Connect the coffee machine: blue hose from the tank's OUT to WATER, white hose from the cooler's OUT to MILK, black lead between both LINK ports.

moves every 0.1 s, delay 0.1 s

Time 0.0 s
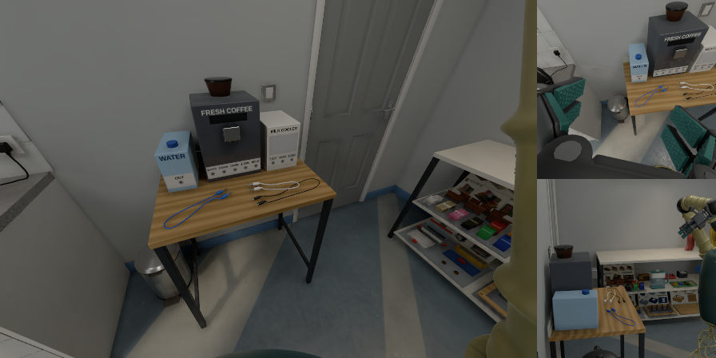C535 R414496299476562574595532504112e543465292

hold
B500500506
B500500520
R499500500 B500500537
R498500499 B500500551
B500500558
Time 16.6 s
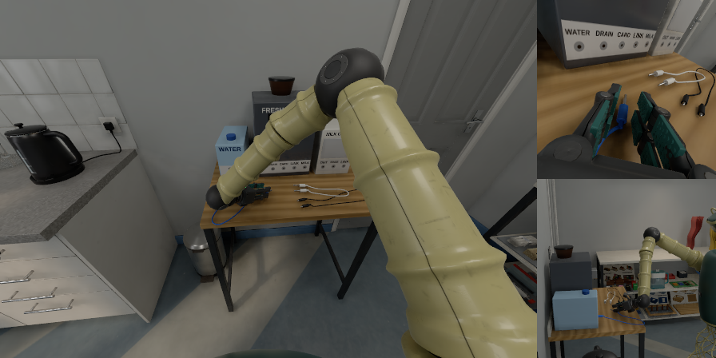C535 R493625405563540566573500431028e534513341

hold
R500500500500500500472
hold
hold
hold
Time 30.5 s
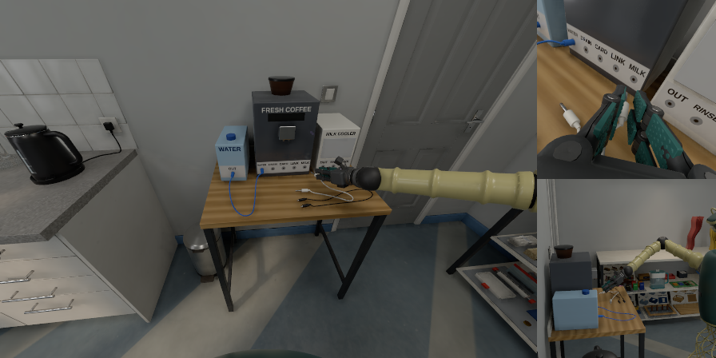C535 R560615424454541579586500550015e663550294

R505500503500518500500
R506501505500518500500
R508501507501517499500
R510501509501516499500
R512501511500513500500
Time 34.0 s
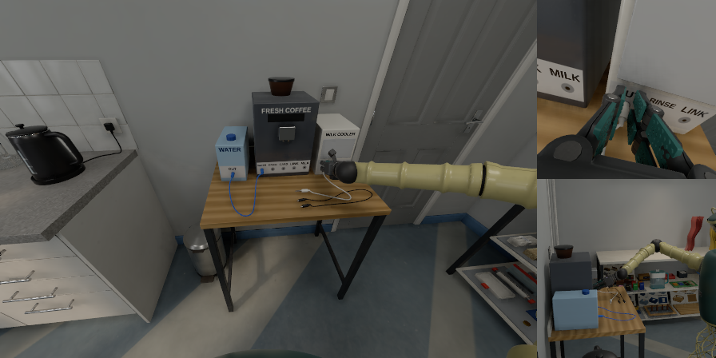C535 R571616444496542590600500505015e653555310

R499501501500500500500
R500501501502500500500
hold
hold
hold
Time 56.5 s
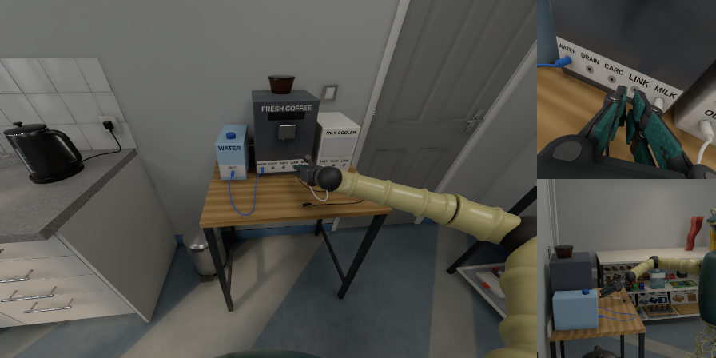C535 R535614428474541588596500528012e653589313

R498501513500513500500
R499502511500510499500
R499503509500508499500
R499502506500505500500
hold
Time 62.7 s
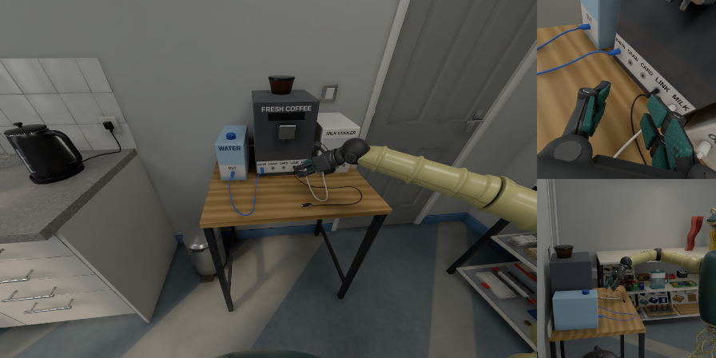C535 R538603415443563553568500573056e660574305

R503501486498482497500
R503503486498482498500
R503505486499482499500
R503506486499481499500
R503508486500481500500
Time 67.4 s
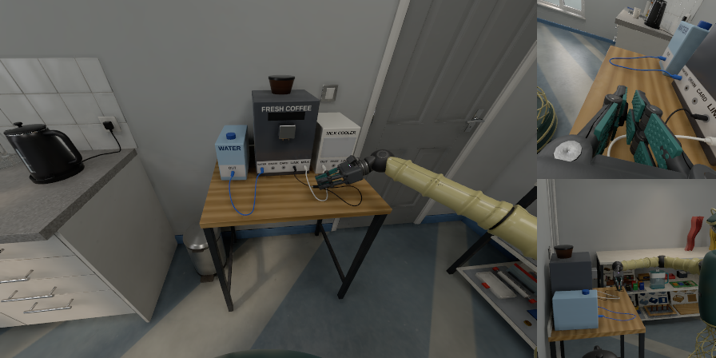C535 R554608398409541502503500600011e666592294

R519501513501518500500
R518500513501518500500
R519501513500518500500
R518501513500518500500
R517501514500518500500
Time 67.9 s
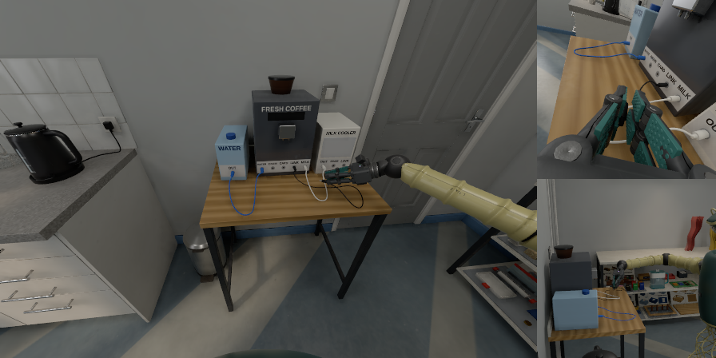C535 R565608406415541533536500593011e672588283

R517500514500518500500
R517500514500518500500
R517501514500519500500
R516501515500519499500e503492493
R515500515500518499500e502492496
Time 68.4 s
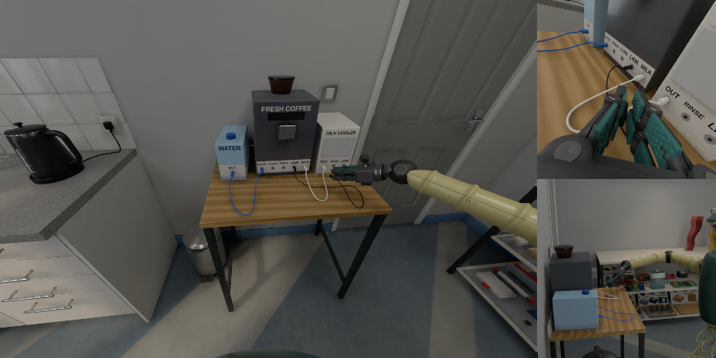C535 R575609414431541560566501575011e675584276

R514501514500517500500e502490497
R514501513500516500500
R513500514500516500500
R513500515500516499500
R513501516500517499500
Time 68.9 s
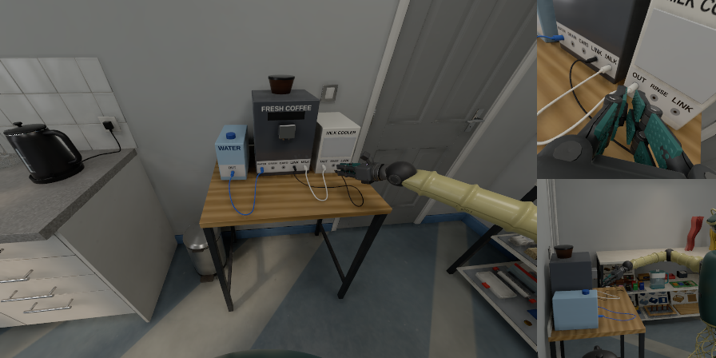C535 R583609422453541578586501552011e675579275

R514501517500518500500
R515502518500519500500
R516504519500518499500
R517506518501516499500
R516509516501514500500
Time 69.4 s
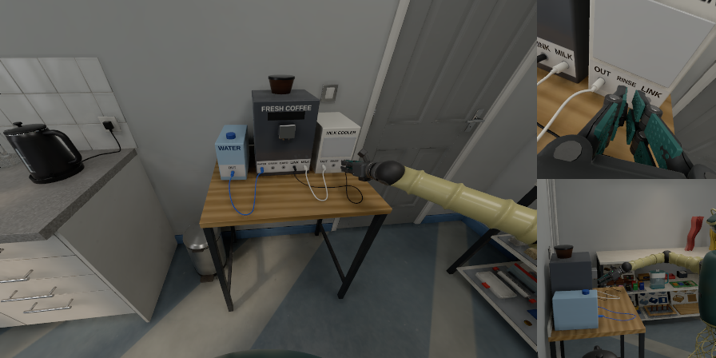C535 R592610431480541589598500522011e673582281

R514510513500512500500
R513510511500510499500
R509507508500507499500
R503503504500503500500
hold
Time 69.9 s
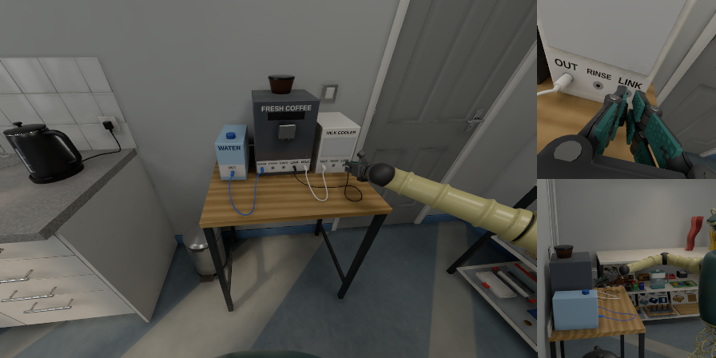C535 R598615437496541591600500504011e670586286

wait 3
R500500501
R500500503501500500500
R499501505502499500500
R499501505
R499500505502500500500
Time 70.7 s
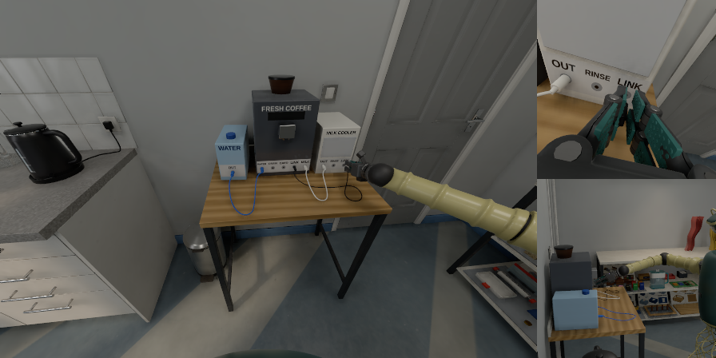C535 R598615439496539592600500505011e670587287

R499500505
R499500506
R499500506
R499500505
R499499505
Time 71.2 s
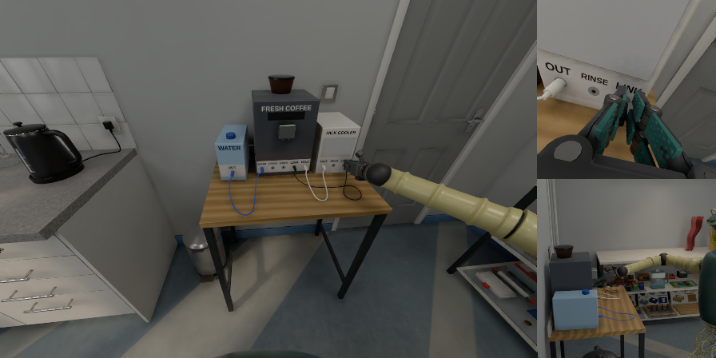C535 R598615442495538592600500505011e669587289

R499499506
R499499507
R499500508
R500500510
R500500511
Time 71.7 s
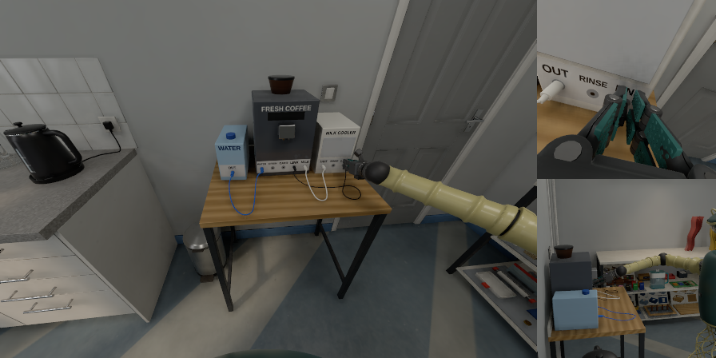C535 R598615444495539592600500505011e668587292

R499500501500500500500
R499500500502500500500
hold
hold
hold
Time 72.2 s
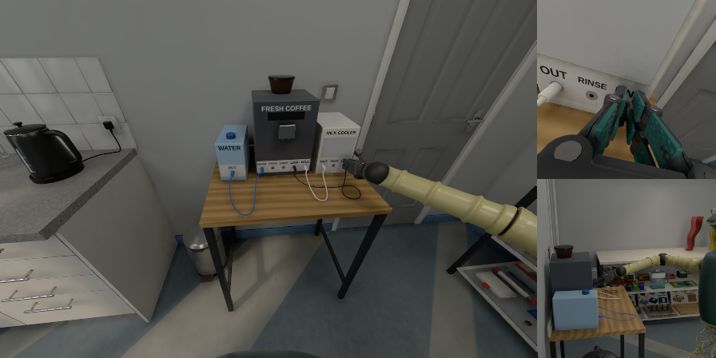C535 R598615444496538592600500505011e667587292

hold
R499500500500500500500
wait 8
R499500500500500500519
hold
R500499500
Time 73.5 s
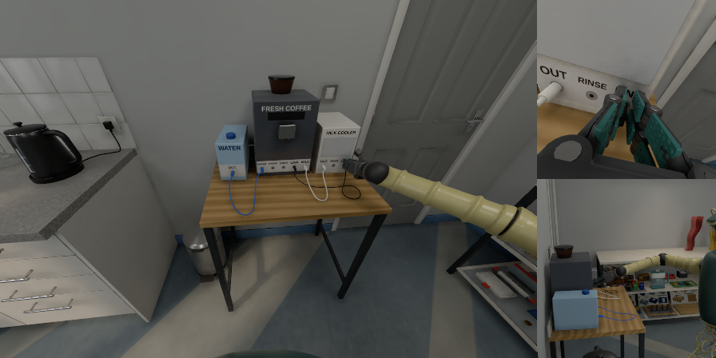C535 R598615444496538592600500505015e668587291

hold
R500497498
R500490492499500500500
R500482485497499500500
R501474477495499499500
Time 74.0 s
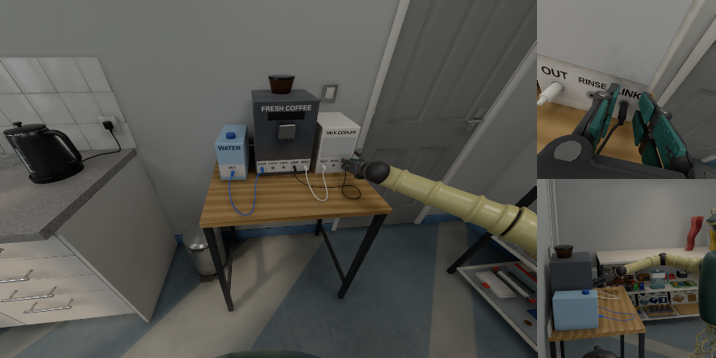C535 R598614443496539592600500505031e668586290

R501472473493500499540
R501474471489501499540
R500476471486500499540
R500479471485500499540
R501482474486500499520e502489495
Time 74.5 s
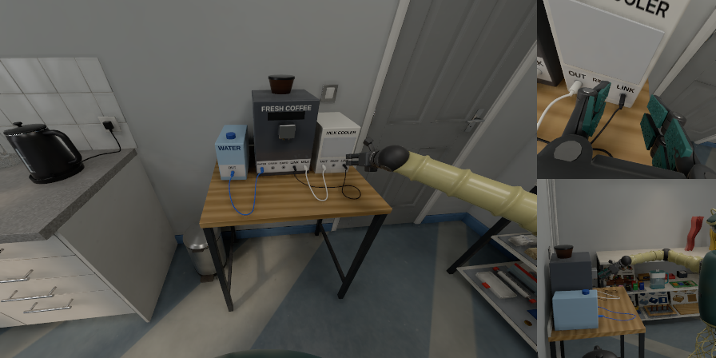C535 R599600428496553585600500505069e672576283

R501486481489500499500e500494499
R500491488492500500500
R499496495
R499498499
hold
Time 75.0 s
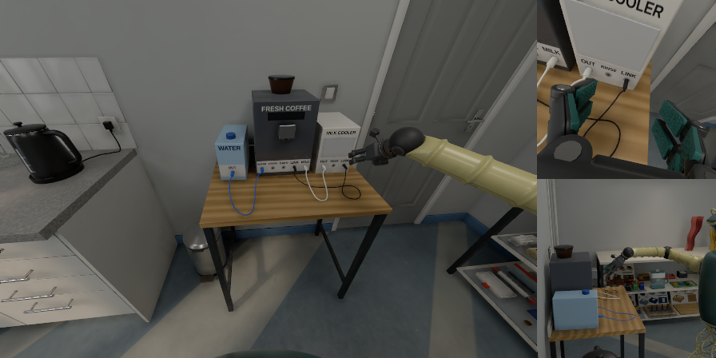C535 R599594419496566575600500505089e673573281

hold
hold
hold
R500499500
hold
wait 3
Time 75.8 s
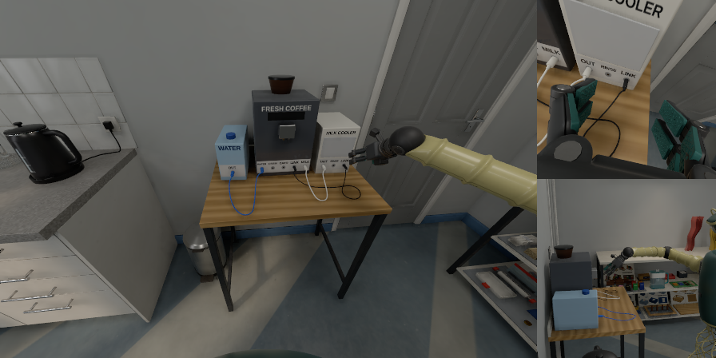C535 R600593419496567574600500505089e673573281

hold
hold
hold
hold
hold
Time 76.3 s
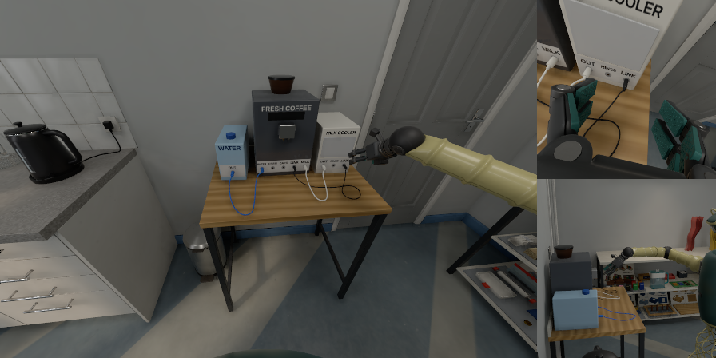C535 R600593419496567574600500505089e673573281

done
